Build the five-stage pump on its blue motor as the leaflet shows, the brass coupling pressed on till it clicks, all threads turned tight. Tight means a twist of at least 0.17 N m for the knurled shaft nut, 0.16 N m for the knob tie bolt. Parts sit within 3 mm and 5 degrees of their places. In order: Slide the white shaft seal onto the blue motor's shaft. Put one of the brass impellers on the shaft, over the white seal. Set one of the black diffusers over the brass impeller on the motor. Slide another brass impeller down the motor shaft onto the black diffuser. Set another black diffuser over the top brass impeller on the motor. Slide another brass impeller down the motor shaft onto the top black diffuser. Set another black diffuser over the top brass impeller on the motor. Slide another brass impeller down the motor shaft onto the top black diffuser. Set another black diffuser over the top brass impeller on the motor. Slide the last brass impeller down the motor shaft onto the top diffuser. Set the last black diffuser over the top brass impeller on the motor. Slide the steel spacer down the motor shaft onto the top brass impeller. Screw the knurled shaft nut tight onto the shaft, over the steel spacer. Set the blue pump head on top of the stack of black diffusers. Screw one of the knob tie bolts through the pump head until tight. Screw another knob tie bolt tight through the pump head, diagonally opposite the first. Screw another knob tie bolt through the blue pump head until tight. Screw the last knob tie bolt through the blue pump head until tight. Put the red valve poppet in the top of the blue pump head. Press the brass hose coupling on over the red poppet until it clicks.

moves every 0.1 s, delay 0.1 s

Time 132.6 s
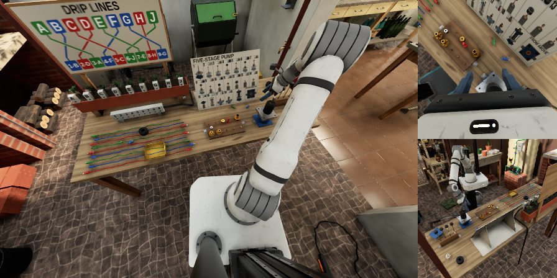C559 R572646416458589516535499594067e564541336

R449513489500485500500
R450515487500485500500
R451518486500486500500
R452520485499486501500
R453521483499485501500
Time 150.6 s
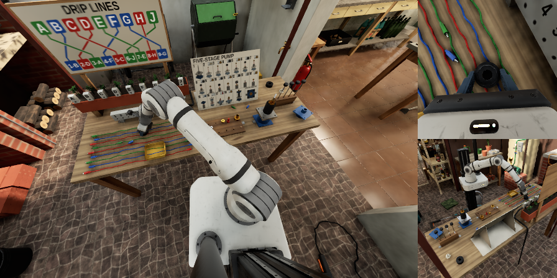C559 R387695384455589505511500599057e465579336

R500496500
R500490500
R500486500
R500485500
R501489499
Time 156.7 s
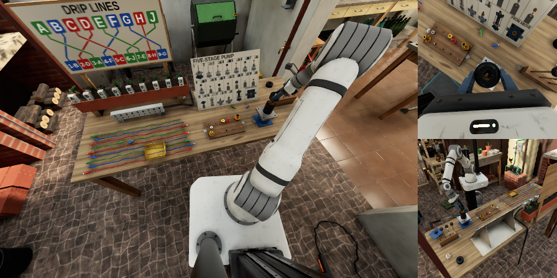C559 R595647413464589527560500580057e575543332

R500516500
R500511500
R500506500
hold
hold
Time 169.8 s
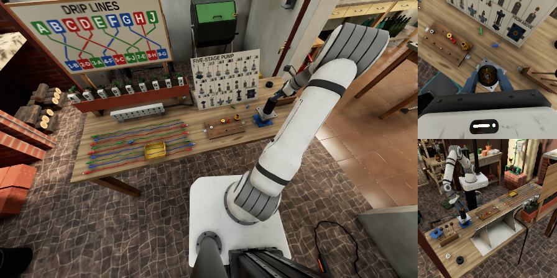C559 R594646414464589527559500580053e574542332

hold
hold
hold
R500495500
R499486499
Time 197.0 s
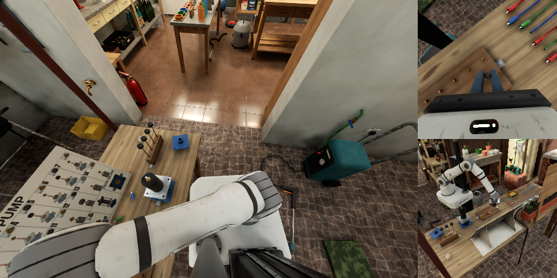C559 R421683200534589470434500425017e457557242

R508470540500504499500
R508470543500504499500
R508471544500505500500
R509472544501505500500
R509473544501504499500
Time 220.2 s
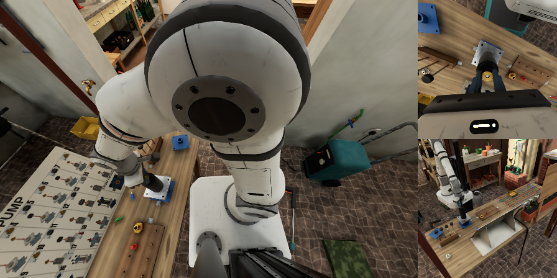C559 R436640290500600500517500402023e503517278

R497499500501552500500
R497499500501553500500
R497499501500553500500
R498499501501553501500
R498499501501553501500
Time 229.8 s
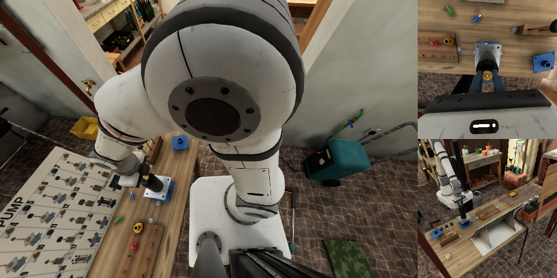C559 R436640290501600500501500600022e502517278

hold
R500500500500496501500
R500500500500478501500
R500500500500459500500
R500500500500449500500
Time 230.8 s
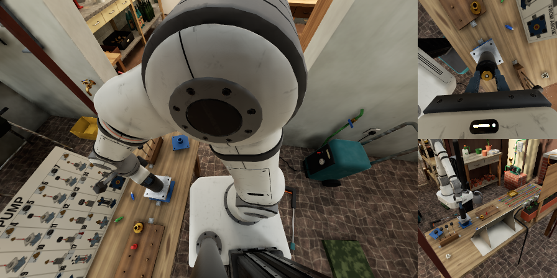C559 R435640290500600500407500536033e502517278

R500500501500448500500
R500500500500448500500
R500500500500448500500
R500500500500448500500
R501500500500448500500
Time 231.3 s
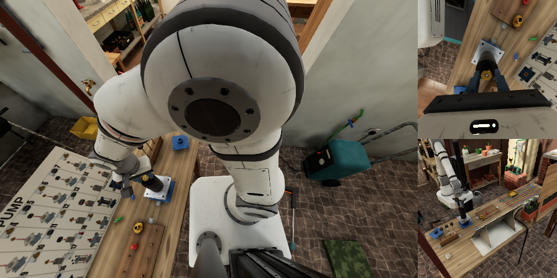C559 R435641290500600500418500443033e502517278

R501500500499448500500
R500500500499448500500
R500500500500448500500
R500500500500448500500
R500499500500448500500
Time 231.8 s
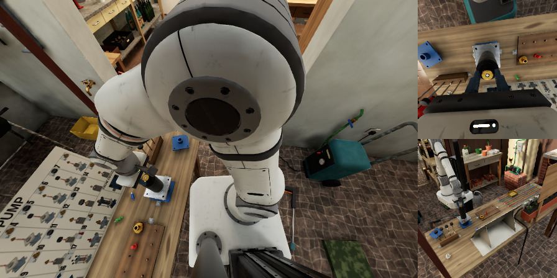C559 R436641290500600500502500400033e502517278

R500499500500448500500
R500500500500448500500
R500500500500448500500
R500500500500448500500
R500500500500448500500
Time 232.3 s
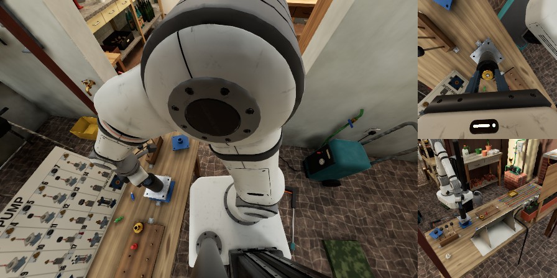C559 R436640290500600500584500446033e502517278

R500500500499448500500
R500500500499448500500
R500500500500448500500
R501500500500448500500
R501499500500452500500
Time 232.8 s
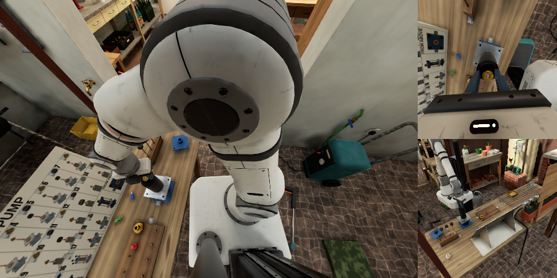C559 R436641290500600500595500531033e502517278

R500499500500470501500
R500500500500489500500
hold
hold
R500500500500500500485
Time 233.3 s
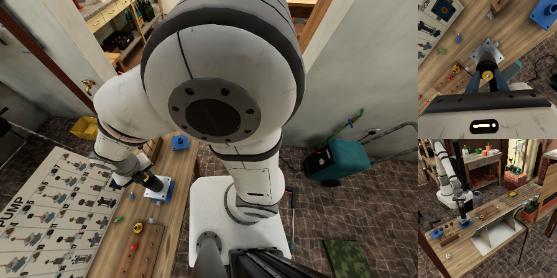C559 R436641290501600500571499571033e502517278

hold
hold
hold
R500499500500504501500
R500499500500522501494
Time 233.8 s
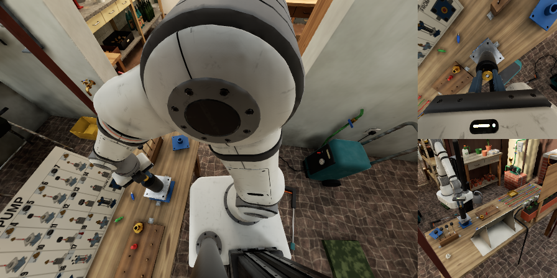C559 R436641290500600500571499570022e502517278

R500500500500541500500
R500500500500550500500
R499500500500552500500
R499500500500552500500
R499499500500552500500
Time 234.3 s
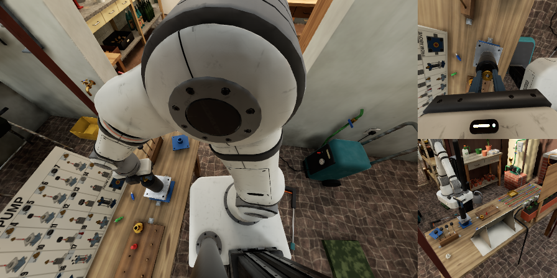C559 R436641290500600500600500498022e502517278

R499500500500552500500
R499500500501552500500
R499500500501552500500
R499500500500552500500
R499500500500553500500
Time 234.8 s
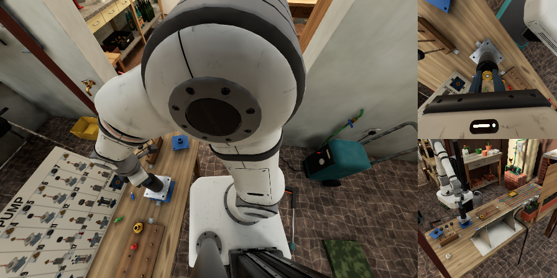C559 R436641290500600500562500421022e502517278

R499500500500553500500
R499500500500552500500
R499499500501552500500
R499499500501552500500
R499500500500552500500
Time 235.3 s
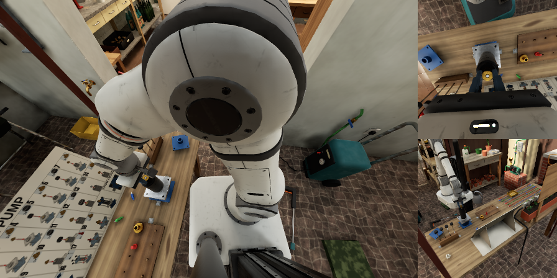C559 R436641290500600500459500409022e502517278

R499500500500552500500
R499500500501552500500
R499500500501552500500
R499500501501552500500
R499500501500552500500
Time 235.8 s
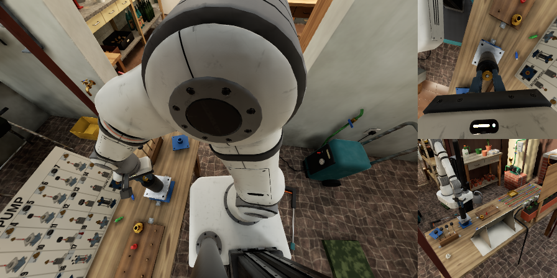C559 R436641290500600500401500483022e502517278

R499500501500552500500
R499500501501552499500
R499500501501552499500
R500500500500552500500
R500500500500552500500
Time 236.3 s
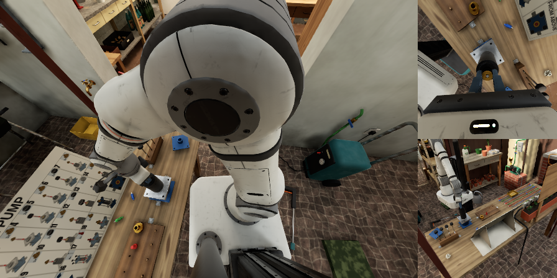C559 R436641290500600500431500572022e502517278

R500500500500552500500
R500500500500549500500
R500499500500531500500
hold
hold
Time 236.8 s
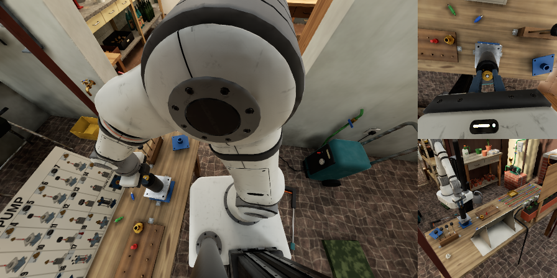C559 R436641290500600500500500600022e502517278

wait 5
R500498500500500500511
hold
hold
hold
R500500499
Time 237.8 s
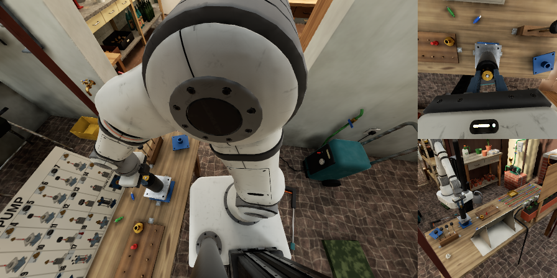C559 R436640290500600500500500600033e502517278

hold
R500500500500488500500
R500500500500467500500
R500500500500453500500
R500500500500449500500
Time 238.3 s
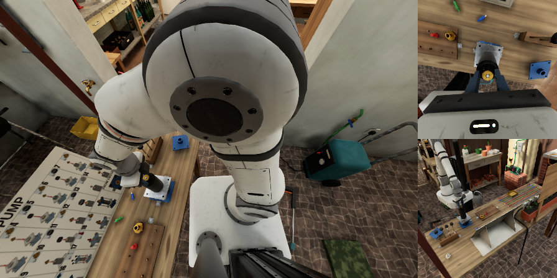C559 R436640290500600500468500595033e502517278

R500500500500448500500
R500500500500448500500
R500500500500448500500
R501500500499448500500
R501500500499448500500
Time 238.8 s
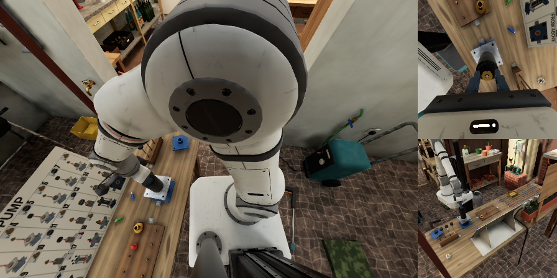C559 R436641290500600500404500526033e502517278

R500500501500448500500
R500500500500448500500
R500500500500448500500
R500499500500448500500
R500499500500448500500
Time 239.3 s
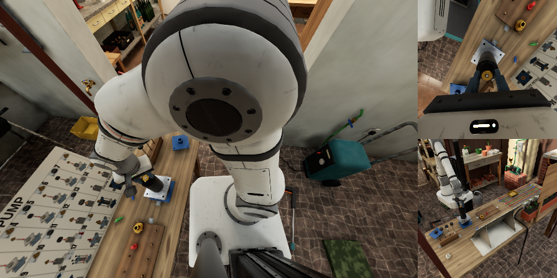C559 R436641290500600500424500435033e502517278

R500500500500448500500
R500500500500448500500
R500500500499448500500
R500500500499448500500
R500500500500448500500
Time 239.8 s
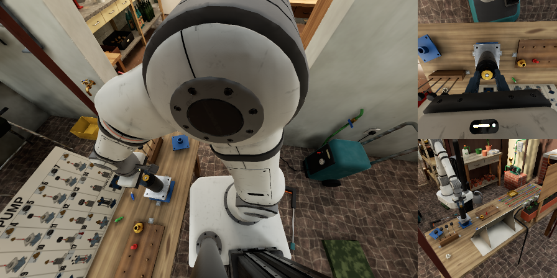C559 R436641290500600499512500401033e502517278

R500500500500448500500
R500500500500448500500
R500500500500448500500
R500499500500448500500
R500499500500448500500
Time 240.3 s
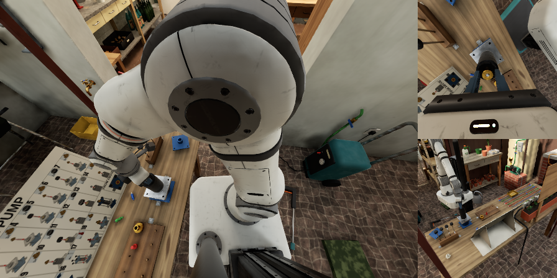C559 R436641290500600500589500455033e502517278

R500500500500460500500
R500500500500481500500
R500500500500495500500
hold
hold
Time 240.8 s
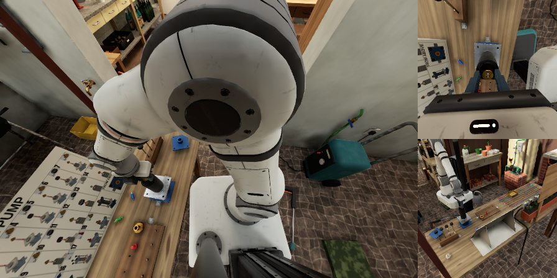C559 R436641290500600500600500500033e502517278

hold
hold
R501500501
hold
hold
hold
R500500500500500500485
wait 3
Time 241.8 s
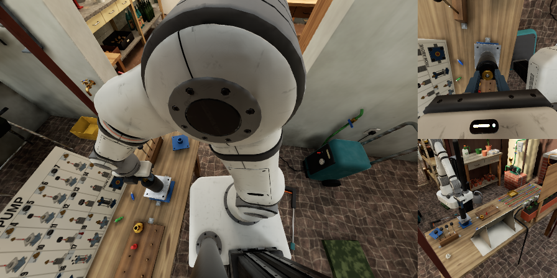C559 R436641290500600500600500500025e502517278

hold
hold
R500500500500512500494
R500500500500533500500
R500500500500547500500
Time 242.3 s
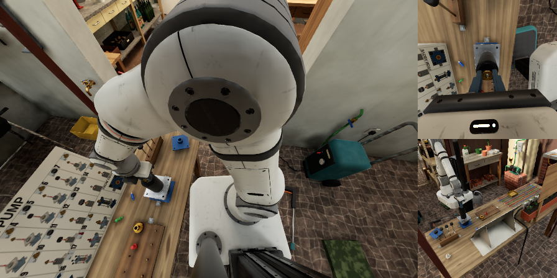C559 R436641290500600500597500477022e502517278

R499500500500552500500
R499500500501553500500
R499500500501552500500
R499500500500552500500
R499500500500553500500
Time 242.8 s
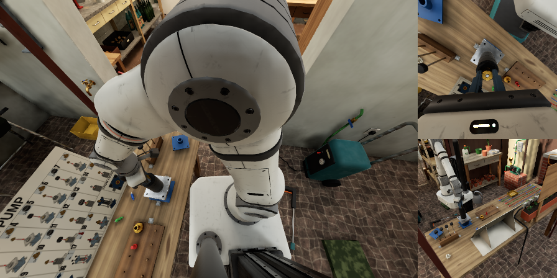C559 R436641290500600500535500406022e502517278

R499500500501553500500
R499500500501552500500
R499500500501552500500
R499500500501553500500
R499500500501553500500
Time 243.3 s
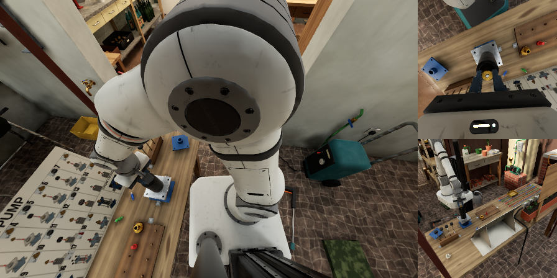C559 R436641290500600500441500419022e502517278

R499500500501553500500
R499500501501552500500
R499500501501552500500
R499500501501553500500
R500500501501553500500
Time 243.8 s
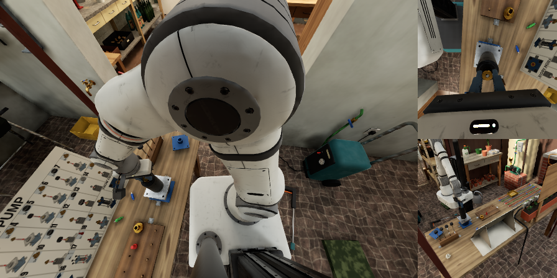C559 R436641290500600499400500505022e502517278

R500500501501552499500
R500500501501552499500
R500500501501541500500
R500500501500520500500
R500500500500506500500
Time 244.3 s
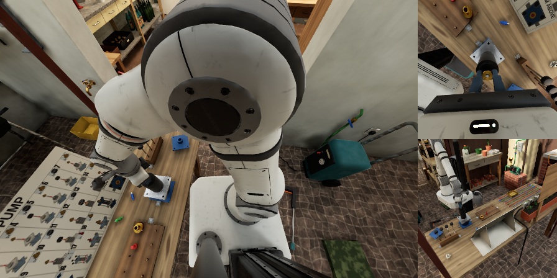C559 R436641290500600500431500572022e502517278

hold
hold
R500500500500509500500
R500500500500516500500
R500500500500513500500
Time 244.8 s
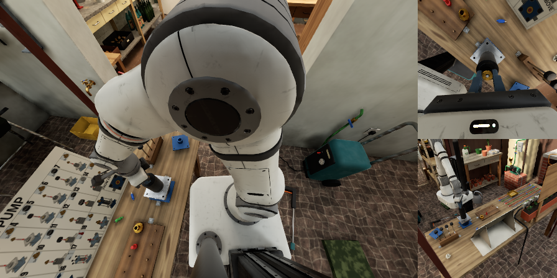C559 R436641290500600500440500580022e502517278

hold
hold
R500500500500513500500
R500500500500522500500
R500500500500517500500
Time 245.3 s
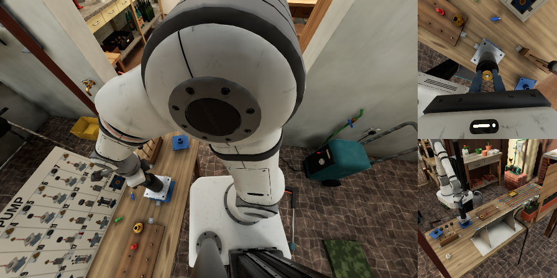C559 R436641290500600500457500590022e502517278

hold
hold
R500500500500501499490
hold
R500500500500503500500
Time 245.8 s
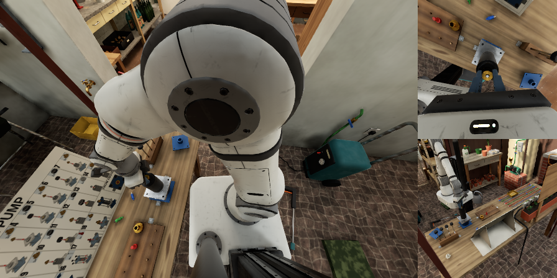C559 R436641290500600500462500592022e502517278

R500500500500512500500
R500500500500522500500
R500500500500518500500
hold
hold
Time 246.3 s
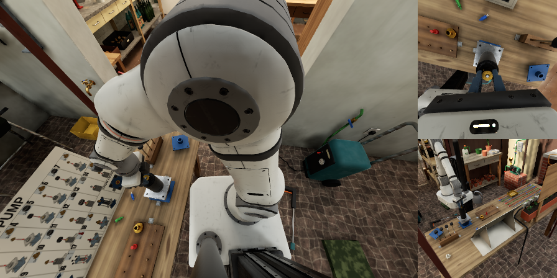C559 R436641290500600500481500598023e502517278

R500500500500502500525
hold
hold
hold
hold
hold
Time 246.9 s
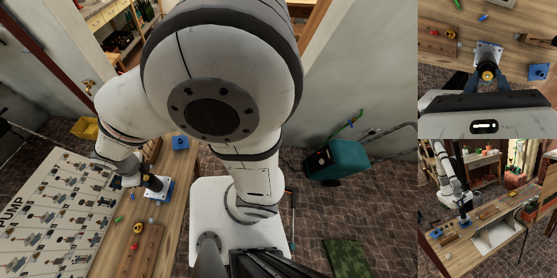C559 R436641290500600500483500598047e502517278

R500499500
R500491501
R501483503500500501500
R505481515500500503500
R508485530499500505500
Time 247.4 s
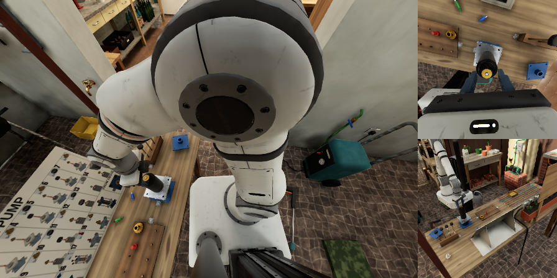C559 R436637291499600500483500599048e505516278

R510496541499500507500
R511507545499500508500
R511515546499500507500
R511518546499500507500
R511521545499500507500
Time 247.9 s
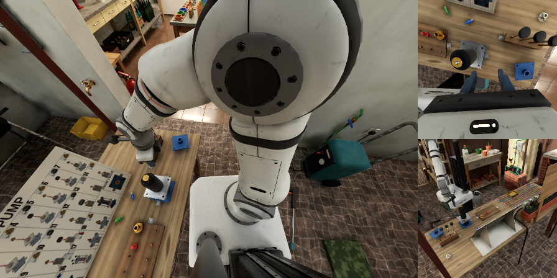C559 R441638314486599497483500599048e510516286

R511522543499500508500
R510524542499500508500
R510525542500500507500
R510527542500500507500
R510528541499500508500
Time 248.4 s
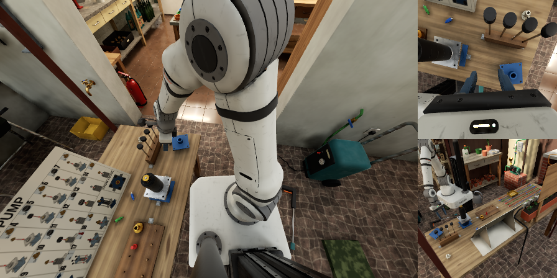C559 R447651338472596495483500598048e505522303

R509530539499500508500
R508531537500500508500
R507532532500500507500
R506532527500500506500
R504527517500500505500
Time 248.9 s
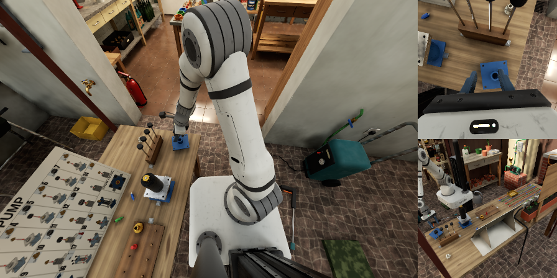C559 R452668357459591492483501599048e501534325

R501519508500500504500
R500509502
hold
hold
hold
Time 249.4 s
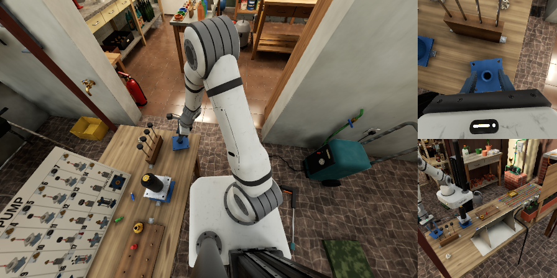C559 R452675361455589492483500599048e500538330

R500500500
R500501500
R501507499
R502514499
R502520499
R502521499
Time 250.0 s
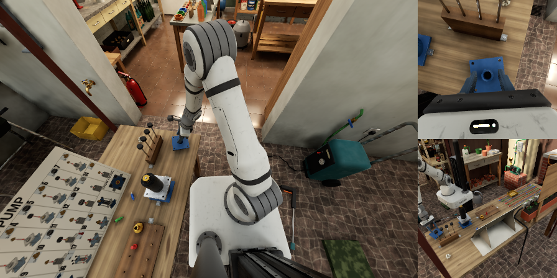C559 R453680361455589492483500599048e499542334

R502517499
R501512500
R500506500
hold
R500500500
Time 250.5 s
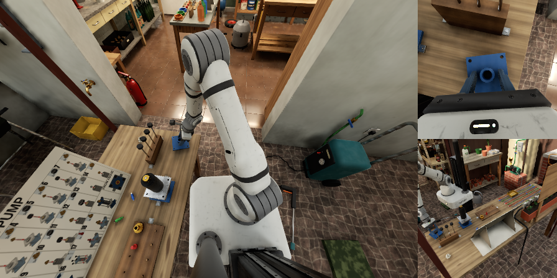C559 R453686360455589492483500599048e497546337

hold
R500500500500500500494
hold
hold
R500500500500500500494
hold
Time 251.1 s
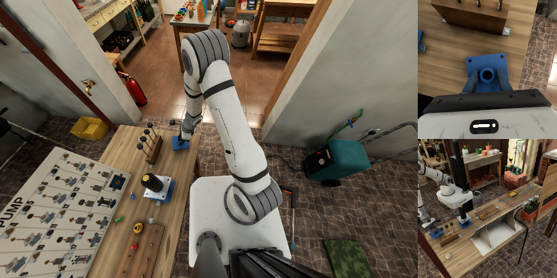C559 R453686360455589492483500599037e497546337

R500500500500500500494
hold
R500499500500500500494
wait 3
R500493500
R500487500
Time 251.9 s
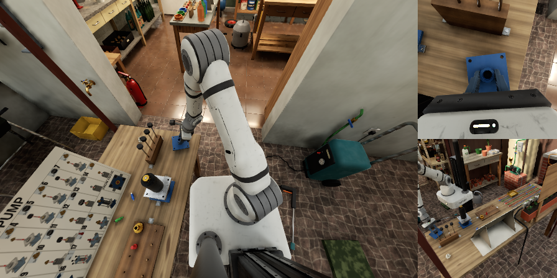C559 R453685360456589492483500599032e497545336

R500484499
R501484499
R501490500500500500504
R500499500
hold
